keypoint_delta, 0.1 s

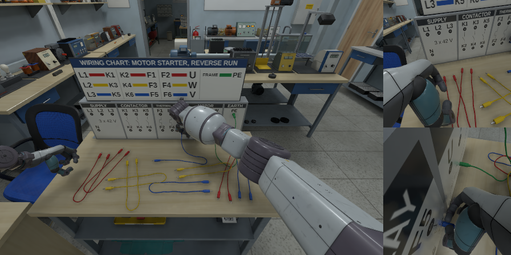R -61 645 775, -48 77 41, 85 53 0, 0, tips 21 44 133, 30 69 137, 9 55 84. L -544 607 483, 42 91 5, 9 1 -100, 13, tips 24 -35 133, 26 -82 136, 8 -54 93. Base. Head 0 38. Camera 1520, 0 62 79, 100 0 0

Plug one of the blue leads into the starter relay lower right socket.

R501498509500500500500500500t505513494i500486491m500500499 L500500501500501504500501495t500500500i500500500m500500500 B500500500
